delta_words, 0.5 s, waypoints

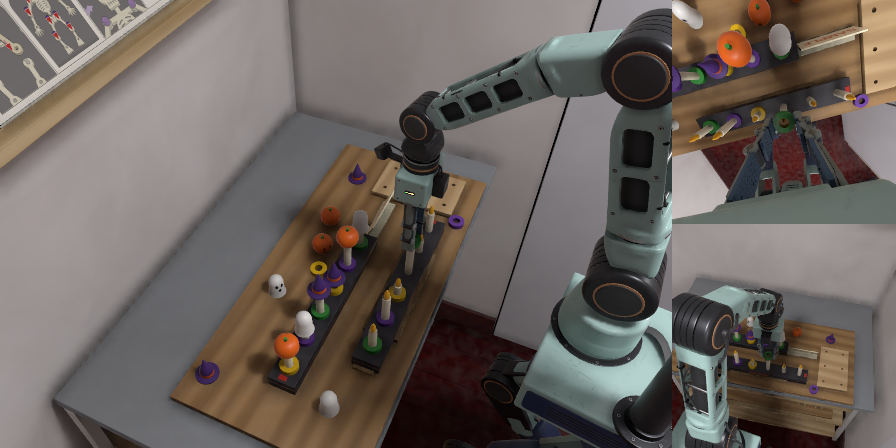R 137 871 786, 0 100 0, 43 0 90, 34. Base. Camera 1035, -1 73 68, 100 1 0

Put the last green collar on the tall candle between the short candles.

R down 53 tipaway 0 close 10 B499500500
